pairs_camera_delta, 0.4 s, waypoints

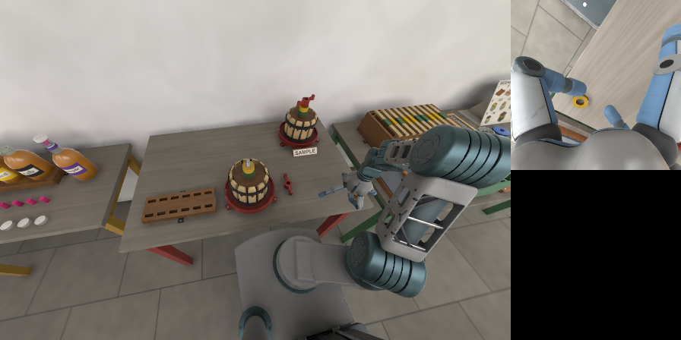R 423 118 792, -1 59 80, -5 -80 59, 44, tips 0 -32 128, 122 0 139, 0 32 131, -123 0 138. Base. Head -12 54. Camera 759, 0 -59 -81

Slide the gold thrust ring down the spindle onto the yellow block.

position x=+65 y=+7 z=+31 rotation rx=+0.3 ry=+0.5 rz=-0.2 grip=+2 thumb thumb_x=+0 thumb_y=-1 thumb_z=+0 index index_x=+2 index_y=+0 index_z=-1 middle middle_x=+0 middle_y=+1 middle_z=-4 ring ring_x=+0 ring_y=+0 ring_z=+0 | base forward=+0 left=+0 turn_left=+0.0
